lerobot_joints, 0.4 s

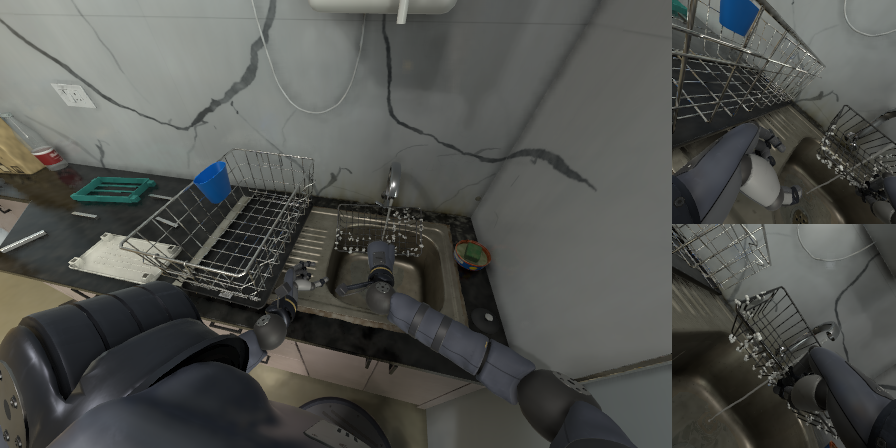R joints 49 4 -92 81 -27 -60 76, 566 146 254, 63 5 -78, 67 48 57, 0, tips 13 49 123, 21 46 124, 4 53 125, -12 47 120, -28 50 109. L joints -37 18 -4 124 -48 -31 146, 408 274 259, 85 -39 -36, -39 -92 7, 35, tips 15 -12 125, 15 -82 126, 6 -44 74, -10 -40 66, -22 -39 60. Torso joints 766. Base. Head 30 46. Camera 120 41 844, 60 35 -72, 51 -86 0
{"right_j1.pos": 48.9, "right_j2.pos": 3.5, "right_j3.pos": -91.5, "right_j4.pos": 80.8, "right_j5.pos": -27.1, "right_j6.pos": -59.9, "right_j7.pos": 75.6, "right_grip.pos": 0, "right_thumb_x.pos": 13.4, "right_thumb_y.pos": 48.9, "right_thumb_z.pos": 122.8, "right_index_x.pos": 20.8, "right_index_y.pos": 46.3, "right_index_z.pos": 124.3, "right_middle_x.pos": 4.0, "right_middle_y.pos": 53.4, "right_middle_z.pos": 125.1, "right_ring_x.pos": -11.8, "right_ring_y.pos": 46.9, "right_ring_z.pos": 120.3, "right_little_x.pos": -27.7, "right_little_y.pos": 50.1, "right_little_z.pos": 109.4, "left_j1.pos": -37.0, "left_j2.pos": 17.6, "left_j3.pos": -4.5, "left_j4.pos": 124.4, "left_j5.pos": -48.4, "left_j6.pos": -31.2, "left_j7.pos": 145.8, "left_grip.pos": 37, "left_thumb_x.pos": 15.3, "left_thumb_y.pos": -12.4, "left_thumb_z.pos": 124.6, "left_index_x.pos": 15.2, "left_index_y.pos": -81.6, "left_index_z.pos": 125.5, "left_middle_x.pos": 6.1, "left_middle_y.pos": -43.7, "left_middle_z.pos": 74.3, "left_ring_x.pos": -10.1, "left_ring_y.pos": -40.0, "left_ring_z.pos": 66.1, "left_little_x.pos": -21.6, "left_little_y.pos": -39.1, "left_little_z.pos": 60.0, "t1.pos": 766.2, "forward.pos": 0.0, "left.pos": 0.0, "turn_left.pos": 0.0, "pan.pos": 30.5, "tilt.pos": 45.8}

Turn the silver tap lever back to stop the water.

{"right_j1.pos": 49.1, "right_j2.pos": 4.5, "right_j3.pos": -91.8, "right_j4.pos": 82.4, "right_j5.pos": -27.0, "right_j6.pos": -55.5, "right_j7.pos": 76.1, "right_grip.pos": 0, "right_thumb_x.pos": 16.0, "right_thumb_y.pos": 58.4, "right_thumb_z.pos": 119.1, "right_index_x.pos": 20.2, "right_index_y.pos": 43.0, "right_index_z.pos": 123.2, "right_middle_x.pos": 4.2, "right_middle_y.pos": 49.3, "right_middle_z.pos": 123.1, "right_ring_x.pos": -11.9, "right_ring_y.pos": 45.3, "right_ring_z.pos": 119.9, "right_little_x.pos": -28.2, "right_little_y.pos": 49.8, "right_little_z.pos": 109.3, "left_j1.pos": -37.0, "left_j2.pos": 17.6, "left_j3.pos": -4.5, "left_j4.pos": 124.4, "left_j5.pos": -48.4, "left_j6.pos": -31.2, "left_j7.pos": 145.8, "left_grip.pos": 36, "left_thumb_x.pos": 15.4, "left_thumb_y.pos": -12.3, "left_thumb_z.pos": 124.6, "left_index_x.pos": 15.4, "left_index_y.pos": -81.6, "left_index_z.pos": 125.8, "left_middle_x.pos": 6.1, "left_middle_y.pos": -43.2, "left_middle_z.pos": 74.3, "left_ring_x.pos": -10.2, "left_ring_y.pos": -40.4, "left_ring_z.pos": 66.0, "left_little_x.pos": -21.4, "left_little_y.pos": -39.4, "left_little_z.pos": 59.8, "t1.pos": 766.2, "forward.pos": 0.0, "left.pos": 0.0, "turn_left.pos": 0.0, "pan.pos": 30.3, "tilt.pos": 45.8}
